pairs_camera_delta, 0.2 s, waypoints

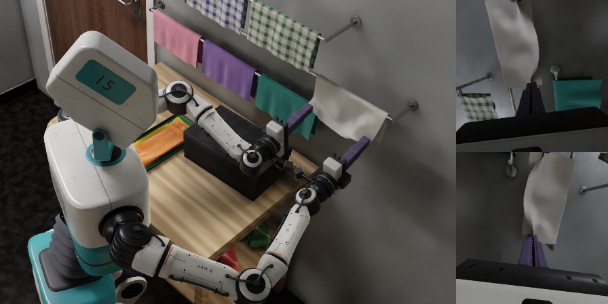R 391 -28 1704, 68 -63 37, -10 -58 -81, 3. L 241 -130 1800, 68 -63 39, 9 59 80, 2. Base. Camera 1480, 7 -71 -70

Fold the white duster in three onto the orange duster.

R: position x=-3 y=+2 z=-5 rotation rx=-6.0 ry=-4.3 rz=+3.5 grip=+3 | L: position x=-4 y=-2 z=-6 rotation rx=-5.4 ry=-3.7 rz=+3.4 grip=-2
